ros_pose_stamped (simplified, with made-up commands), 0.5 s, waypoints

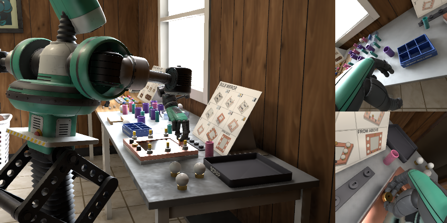R 525 -105 814, -1 1 -100, -26 -96 -1, 16, tips 13 29 124, 24 60 125, 6 60 124, -10 43 56, -22 41 51. L 441 358 915, 1 0 -100, -98 17 -1, 61, tips 15 -9 125, 24 -85 125, 6 -84 125, -10 -41 66, -21 -39 60. Base. Camera -628 -1108 1222, 72 67 -19, 68 -73 -1
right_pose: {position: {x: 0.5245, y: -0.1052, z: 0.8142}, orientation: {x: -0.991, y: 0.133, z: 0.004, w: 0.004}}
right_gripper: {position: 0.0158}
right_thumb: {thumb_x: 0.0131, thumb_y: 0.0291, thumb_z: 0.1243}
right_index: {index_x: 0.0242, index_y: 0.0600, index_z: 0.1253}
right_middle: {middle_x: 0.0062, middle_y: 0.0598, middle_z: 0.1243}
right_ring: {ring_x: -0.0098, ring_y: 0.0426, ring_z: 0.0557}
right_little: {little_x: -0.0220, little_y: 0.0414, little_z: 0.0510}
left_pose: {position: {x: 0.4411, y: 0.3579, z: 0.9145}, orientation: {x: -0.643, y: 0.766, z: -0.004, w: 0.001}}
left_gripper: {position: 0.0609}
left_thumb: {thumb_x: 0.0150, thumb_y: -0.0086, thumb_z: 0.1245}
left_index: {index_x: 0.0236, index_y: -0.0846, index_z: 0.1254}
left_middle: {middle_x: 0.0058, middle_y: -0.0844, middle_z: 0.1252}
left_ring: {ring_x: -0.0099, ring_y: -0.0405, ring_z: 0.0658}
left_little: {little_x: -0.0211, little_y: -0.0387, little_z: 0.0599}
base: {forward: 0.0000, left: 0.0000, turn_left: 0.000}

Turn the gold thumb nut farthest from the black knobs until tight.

right_pose: {position: {x: 0.5248, y: -0.1052, z: 0.8166}, orientation: {x: -0.993, y: 0.121, z: 0.007, w: 0.000}}
right_gripper: {position: 0.0193}
right_thumb: {thumb_x: 0.0131, thumb_y: 0.0268, thumb_z: 0.1245}
right_index: {index_x: 0.0242, index_y: 0.0614, index_z: 0.1254}
right_middle: {middle_x: 0.0062, middle_y: 0.0619, middle_z: 0.1245}
right_ring: {ring_x: -0.0098, ring_y: 0.0428, ring_z: 0.0554}
right_little: {little_x: -0.0215, little_y: 0.0410, little_z: 0.0514}
left_pose: {position: {x: 0.4406, y: 0.3573, z: 0.9154}, orientation: {x: -0.643, y: 0.766, z: -0.004, w: 0.002}}
left_thumb: {thumb_x: 0.0149, thumb_y: -0.0088, thumb_z: 0.1245}
left_index: {index_x: 0.0236, index_y: -0.0854, index_z: 0.1254}
left_middle: {middle_x: 0.0060, middle_y: -0.0842, middle_z: 0.1252}
left_ring: {ring_x: -0.0100, ring_y: -0.0406, ring_z: 0.0658}
left_little: {little_x: -0.0208, little_y: -0.0386, little_z: 0.0600}
base: {forward: 0.0002, left: 0.0001, turn_left: 0.001}
